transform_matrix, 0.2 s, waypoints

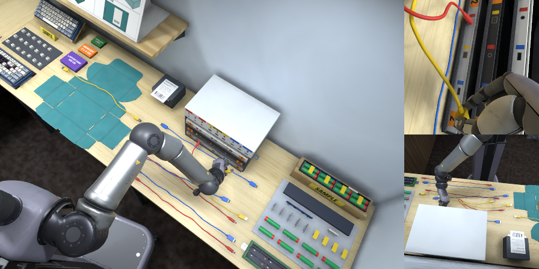R 480 -435 74, 25 -50 -83, 89 46 -1, 4, tips 13 28 104, 14 50 106, 6 38 53, -9 35 48. Base. Camera 81 -431 1130, 44 12 -89, 36 -93 5
matrix: -0.381 0.890 0.252 0.480 0.733 0.456 -0.504 -0.435 -0.563 -0.008 -0.826 0.074; gripper: 0.004; thumb: 0.013 0.028 0.104; index: 0.014 0.050 0.106; middle: 0.006 0.038 0.053; ring: -0.009 0.035 0.048
base: 0.000 0.000 0.000

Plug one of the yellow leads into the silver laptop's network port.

matrix: -0.520 0.781 0.346 0.485 0.643 0.625 -0.443 -0.415 -0.562 -0.008 -0.827 0.080; gripper: 0.000; thumb: 0.014 0.037 0.101; index: 0.015 0.040 0.102; ring: -0.009 0.035 0.049
